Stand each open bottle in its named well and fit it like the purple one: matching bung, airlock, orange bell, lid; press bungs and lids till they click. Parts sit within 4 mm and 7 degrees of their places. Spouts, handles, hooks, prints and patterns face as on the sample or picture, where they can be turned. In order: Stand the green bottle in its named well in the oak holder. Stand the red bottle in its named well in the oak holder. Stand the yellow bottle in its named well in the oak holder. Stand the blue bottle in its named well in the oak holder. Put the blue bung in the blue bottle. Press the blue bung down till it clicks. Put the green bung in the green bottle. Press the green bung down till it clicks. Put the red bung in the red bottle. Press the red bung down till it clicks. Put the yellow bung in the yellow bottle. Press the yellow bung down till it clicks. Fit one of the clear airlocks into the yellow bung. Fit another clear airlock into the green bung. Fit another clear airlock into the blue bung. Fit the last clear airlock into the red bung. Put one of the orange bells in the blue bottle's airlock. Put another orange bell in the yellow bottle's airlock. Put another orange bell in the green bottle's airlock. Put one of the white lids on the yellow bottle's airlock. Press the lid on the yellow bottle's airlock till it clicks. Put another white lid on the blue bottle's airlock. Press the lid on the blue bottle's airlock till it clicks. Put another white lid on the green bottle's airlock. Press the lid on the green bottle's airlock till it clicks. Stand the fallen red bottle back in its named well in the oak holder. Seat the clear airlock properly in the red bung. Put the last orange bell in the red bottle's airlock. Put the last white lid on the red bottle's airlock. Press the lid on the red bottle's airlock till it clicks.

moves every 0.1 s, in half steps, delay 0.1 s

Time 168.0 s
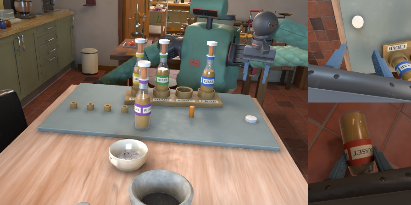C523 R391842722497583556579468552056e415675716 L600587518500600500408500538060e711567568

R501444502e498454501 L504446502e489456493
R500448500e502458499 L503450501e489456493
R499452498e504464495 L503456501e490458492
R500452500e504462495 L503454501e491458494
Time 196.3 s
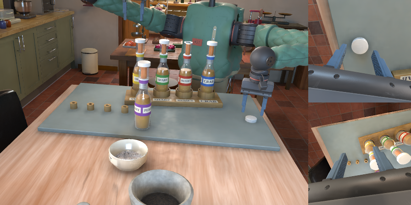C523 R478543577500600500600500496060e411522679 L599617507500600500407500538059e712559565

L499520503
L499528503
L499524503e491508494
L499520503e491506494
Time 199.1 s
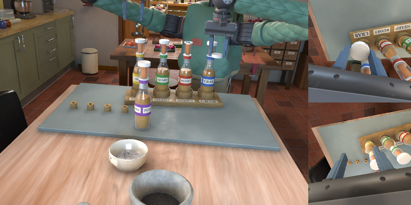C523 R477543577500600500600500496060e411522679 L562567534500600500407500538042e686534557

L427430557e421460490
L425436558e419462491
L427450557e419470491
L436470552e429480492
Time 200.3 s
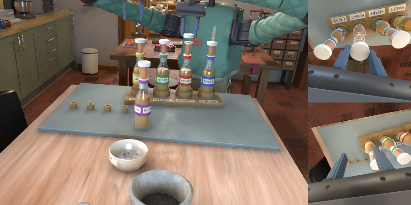C523 R477543577500600500600500496060e411522679 L536554553500600500407500538042e661521554

hold
L507498500
hold
L507498500
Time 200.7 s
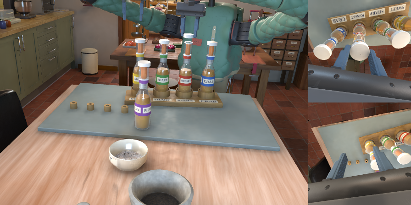C523 R477544577500600500600500496060e411522679 L537554553500600500407500538042e661521554

hold
hold
L501510502
L501522502
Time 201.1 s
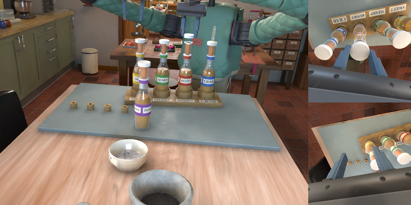C523 R477543577500600500600500496060e411522679 L537554553500600500407500538042e661521554

L503526501
L504520500
L504516502
L504510502498500501510
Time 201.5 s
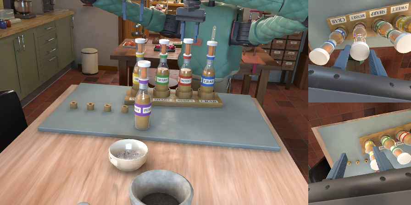C523 R477544577500600500600500496060e411522679 L537560553500600500407500538042e662524553

L504504502498500501508
hold
hold
L503496501
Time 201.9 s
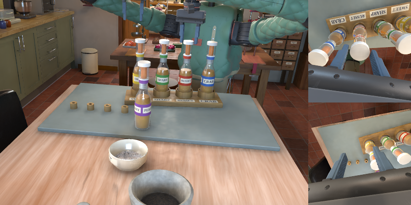C523 R477543577500600500600500496060e411522679 L537561553500600499407500538050e662525553

L503482501
L504470502
L502472503
L502484503
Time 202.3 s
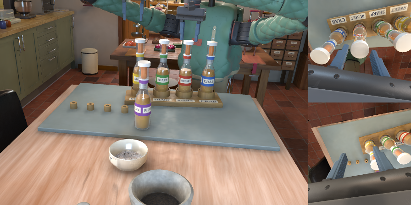C523 R477544577500600500600500496060e411522679 L537558553500600499407500538050e662524554

L503494501
hold
L504498500500500500460
L504496502500500500460
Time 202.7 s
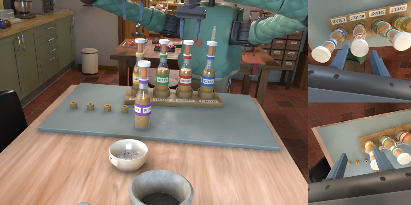C523 R477544577500600500600500496060e411522679 L537557553500600499407500538050e661523554

L504496502500500500460
L502498503500500500460
L503498501501500502477
hold
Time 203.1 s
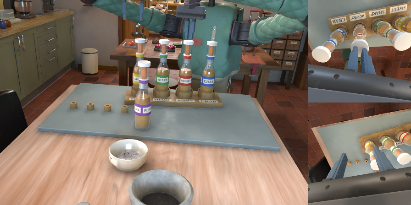C523 R477543577500600500600500496060e411522679 L537557553500600499407500538000e661523554

L503500501500500500500e492502498
L504512502
L502524503
L504530502
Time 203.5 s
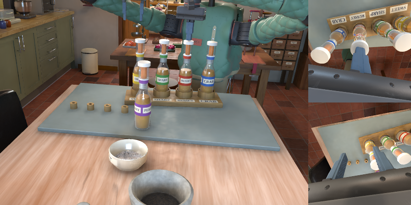C523 R477543577500600500600500496060e411522679 L537559553500600500407500538000e662523554

L503532501
L503538501
L502542499
L502544499
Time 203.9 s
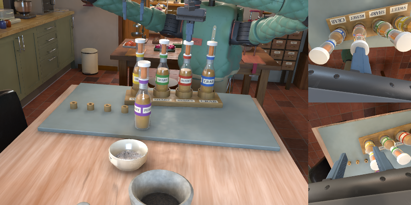C523 R477543578500600500600500496060e411522679 L537559553499600499407500538000e662524553

hold
hold
hold
L503518498
L503492501e491496501
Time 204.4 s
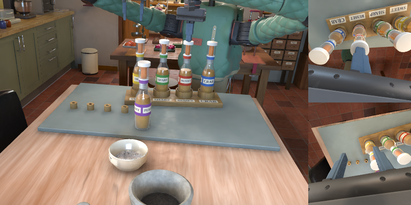C523 R477544577500600500600500496060e411522678 L537559553499600499407500538000e662525553

L502464511
L504438528
L505422553
L504422575500500500540
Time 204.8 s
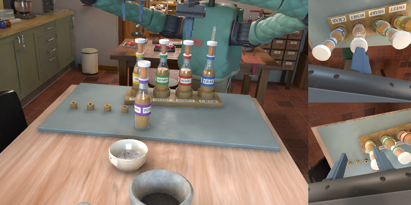C523 R477544576500600500600500496060e411522679 L537553554500600500407500538000e661521555

L503432588500500500540e482462513
L502452586500500500540e484466512
L502474579500500500540e486478508
L502490567501500502532e485490502
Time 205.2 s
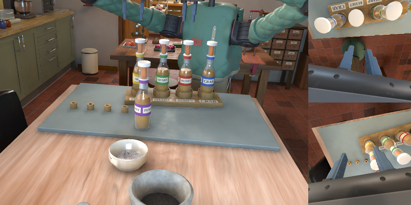C523 R477543578500600500600500496060e411522679 L537540571500600499407500538038e659512558

L502508548
L503516531
L503514517
hold
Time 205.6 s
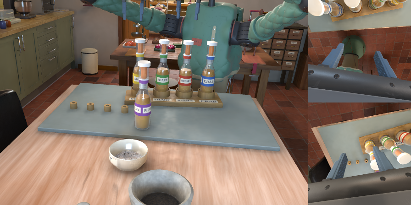C523 R477543577500600500600500496060e411522679 L536541581499600499407500538070e658510559

hold
L504498502
hold
hold
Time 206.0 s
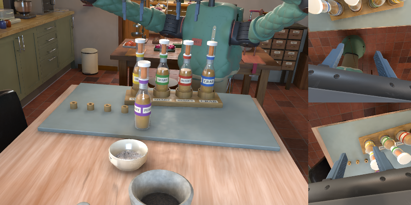C523 R477543577500600500600500496060e411522679 L536542582499600500407500538070e658510559

hold
hold
hold
hold
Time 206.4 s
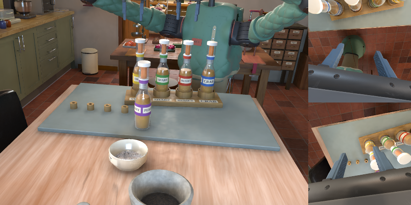C523 R477543577500600500600500496060e411522679 L537542582499600500407499538070e658510559

done
